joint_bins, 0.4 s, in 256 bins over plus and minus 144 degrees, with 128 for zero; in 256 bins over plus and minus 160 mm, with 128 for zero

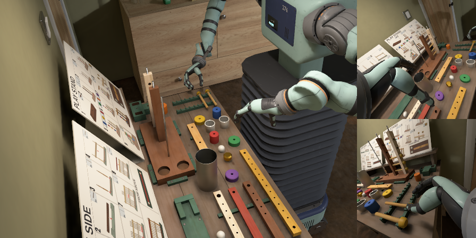R joints 9 73 -60 110 42 21 67, 323 -213 51, 1 89 -45, 100 -1 1, 28, tips 13 19 105, 18 60 106, 3 59 105. L joints -20 71 28 133 113 -67 21, 326 313 262, 2 -31 -95, -88 45 -17, 81, tips 13 10 103, 18 -89 104, 3 -90 105. Torso joints 307. Base. Camera 691 941 882, -18 -75 -64, -95 30 -9

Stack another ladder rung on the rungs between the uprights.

128 127 127 127 127 129 128 87 128 128 128 128 128 128 128 128 128 128 128 128 128 128 128 128 255 128 128 128 128 128 128 128 128 128 128 128 128 128
